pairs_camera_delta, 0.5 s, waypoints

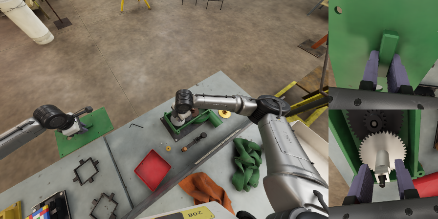R 84 36 624, 0 43 90, 54 76 -36, 36. L -426 101 570, 0 43 90, 54 76 -36, 18. Base. Camera 753, 0 -43 -90

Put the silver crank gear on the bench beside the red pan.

R: position x=+0 y=-1 z=-1 rotation rx=+0.0 ry=-0.4 rz=-0.1 grip=-36 | L: position x=-1 y=-1 z=-3 rotation rx=+0.0 ry=-0.1 rz=-0.1 grip=-17 | base forward=+0 left=+0 turn_left=+0.0
